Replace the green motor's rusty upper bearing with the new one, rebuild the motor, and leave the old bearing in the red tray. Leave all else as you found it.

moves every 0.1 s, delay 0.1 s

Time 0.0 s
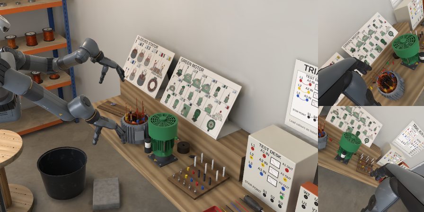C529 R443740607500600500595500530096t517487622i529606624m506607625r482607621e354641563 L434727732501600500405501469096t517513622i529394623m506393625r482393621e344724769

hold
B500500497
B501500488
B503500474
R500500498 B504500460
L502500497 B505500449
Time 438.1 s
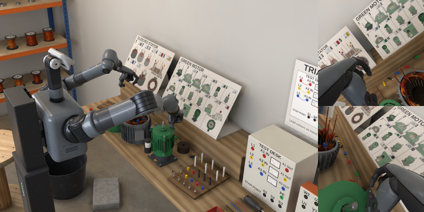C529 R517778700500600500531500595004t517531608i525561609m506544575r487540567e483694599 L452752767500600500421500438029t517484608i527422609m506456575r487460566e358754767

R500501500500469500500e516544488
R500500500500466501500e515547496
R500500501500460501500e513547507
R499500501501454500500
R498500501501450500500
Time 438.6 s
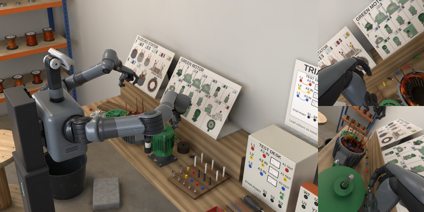C529 R517779700500600500464500593004t517531608i525561609m506544575r487540567e491717600 L453752767500600500421500438029t517484608i527422609m506456575r487460566e358754767

R498500501500449500500e502519548
R498500501500448500500
R498498501500453500500
R498499501499472500500
R499499500499490499500
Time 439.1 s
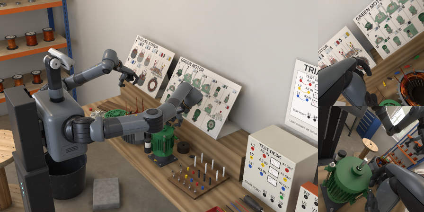C529 R516779700499600501408499539004t517531608i525561609m506544575r487540567e489725623 L453752768500600500421500438029t517484608i527422609m506456575r487460566e358754767

R500499499
hold
hold
Rt500501500i500499500
R500500501500501500500t500505500i499495500
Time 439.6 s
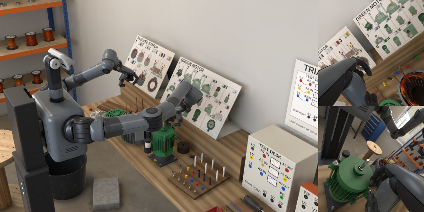C529 R516779700500600500407500537004t517531608i525561609m506544575r487540567e489725624 L453752767500600500421500438029t517484608i527422609m506456575r487460566e358754767

hold
R500500499500502500500t500504500i499495500
Rt501498500i500495500
R500500500500502500500t501498499i500494499
R500500500t501503498i500497498m500500499r500500499
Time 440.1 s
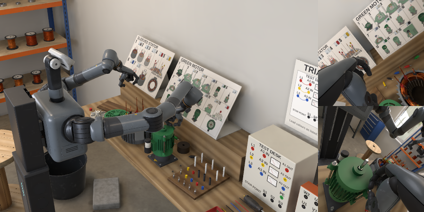C529 R516779700500600500408500540000t517533608i525554610m506544575r487540567e489725623 L452752767500600500421500438029t517484608i527422609m506456575r487460566e358754767

R501500500500502500500t501506497i500497497m500500497r500500497
R501500499500505500500t501509497i500496496
R501500500500522500500t501507498i500496497m500500497r500500497e505494474
R501500500499540499500t501506498m500500497r500500497
R501500499500549500500m500500497r500500497e503483448
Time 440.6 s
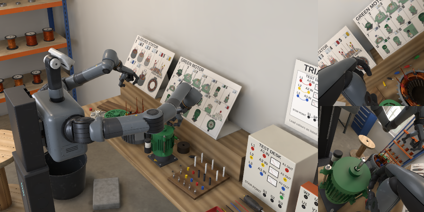C529 R517779700500600500420500560000t517534608i525555609m506544572r487540564e490724618 L453752768500600500421500438029t517484608i527422609m506456575r487460566e358754767

R501500499500550500500t501506498i500494497m500500497r500500497
R501500499500547500500t502507497i500493496m500500497r500500497
R501500499500544500500t502508497i499492496m500500497
R500500499500540500500t502509496i499491495m500500497r500501497e491468483
R500500499500537499500t502510496m500500497
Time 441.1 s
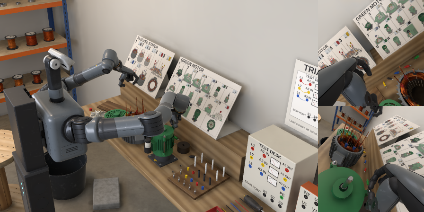C529 R517779699500600499500501600000t516535608i525555609m506544566r487541559e489710595 L453752767500600500421500438029t517484608i527422609m506456575r487460566e358754767

R500500499500535499500t502510495i499490494
R499500499500534500500m500501498r500501499e497493496
R499500499500536500500
R499500499500538499500
R499500499499543499500
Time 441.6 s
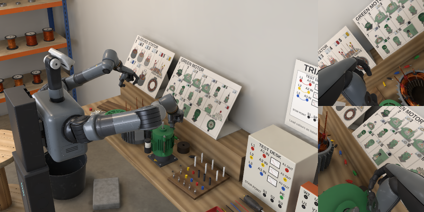C529 R518779699499600500562501578000t515535608i525555610m506545564r487542557e487705594 L453752767500600500421500438029t517484608i527422609m506456575r487460566e358754767

R499500499499547499500
R499500500499550499500
R499500500499551499500e501498540
R499500500499551499500
R499501500499552499500
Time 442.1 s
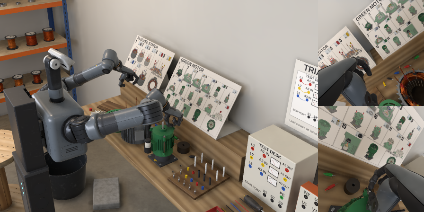C529 R517779698499600501600501499000t515535608i525555610m506545564r487542557e488705610 L452752767500600500421500438029t517484608i527422609m506456575r487460566e358755767

R499501500499551499500e495505547
R499501501498551499500
R499500501498551500500
R499501501498551500500e486505544
R499501501498551500500e477492547
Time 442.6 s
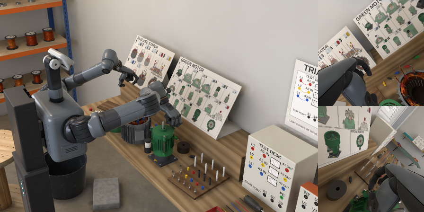C529 R516779698500600501565501424000t515534608i525555609m506545564r487542557e485709628 L452752767500600500421500438029t517484608i527422609m506456575r487460566e358755767

R499500501499548500500t505510496r500501499e474491546
R499499502499532500500e481497530
R500499501499513500500
hold
hold
